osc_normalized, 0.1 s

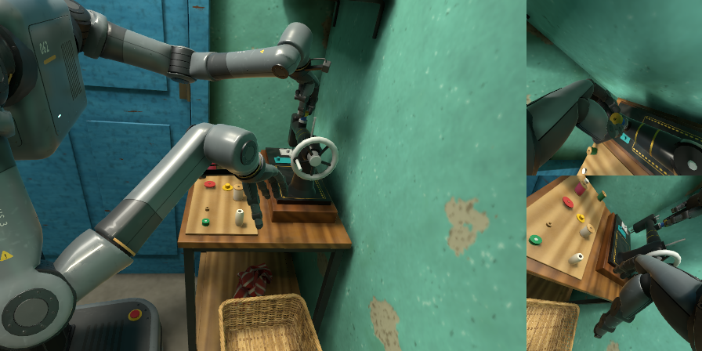R 520 -125 134, 30 -16 -94, 49 87 1, 96, tips 17 -13 122, 29 106 123, 6 107 125, -18 107 121. L 704 152 272, 1 0 -100, -69 -72 0, 20, tips 16 -27 123, 25 -64 125, 6 -64 124, -13 -40 65. Base. Camera 333 -661 548, 26 82 -50, 96 -25 10

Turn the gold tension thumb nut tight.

[0.000, 0.000, 0.000, 0.000, 0.000, 0.000, -1.00, 0.000, 0.000, 0.000, 0.000, 0.000, 0.000, 0.000, 0.000, 0.000, 0.000, 0.000, 0.000, 0.004, 0.000, 0.001, -0.003, 0.002, -0.325, 0.95, 0.000, 0.000, 0.000, 0.000, 0.000, 0.000, 0.000, 0.000, 0.000, 0.000, -0.002, 0.007, 0.000, 0.000, 0.000]
